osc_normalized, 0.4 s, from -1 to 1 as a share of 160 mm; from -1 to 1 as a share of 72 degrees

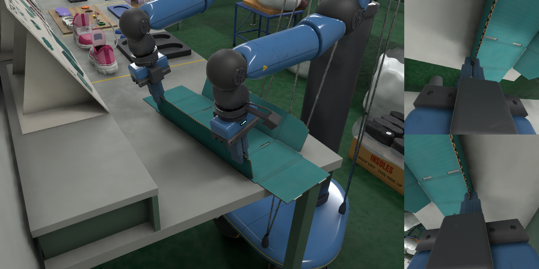R 515 -96 65, -23 -1 -97, 97 -1 -23, 3. L 493 233 63, -22 -1 -97, -96 -15 22, 6. Base. Camera 931 723 558, -47 -68 -56, -83 56 0

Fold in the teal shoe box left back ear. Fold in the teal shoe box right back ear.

[-0.188, 0.048, 0.043, -0.099, -0.009, -0.429, 1.00, -0.181, -0.070, 0.046, 0.096, 0.007, 0.429, 1.00, 0.002, 0.001, 0.000]
